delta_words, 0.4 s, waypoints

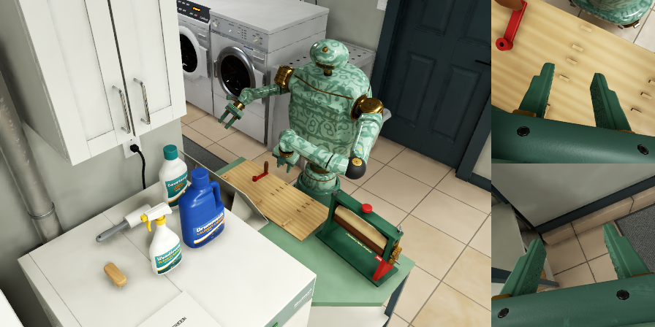R -114 1223 1944, -64 65 -41, -54 -1 84, 62. L 186 1139 1441, 0 95 31, 82 18 -55, 40. Base. Camera 2098, 1 61 79, 100 -1 0

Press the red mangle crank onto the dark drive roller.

R right 0 tipaway 0 L left 100 down 37 away 54 tipaway 14 ccw 21 tipright 12
